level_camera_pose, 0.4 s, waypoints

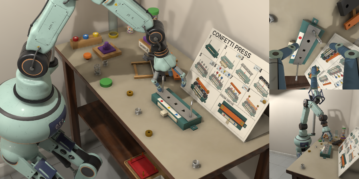R 150 998 1409, 29 95 6, 84 -29 45, 95, tips 0 -56 147, 48 28 146, -48 28 146. Camera 1895, 0 59 81, 100 0 0
R538750602529595506584471545095t500500500i500500500m500500500

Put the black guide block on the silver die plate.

R528754642546586524585450517095
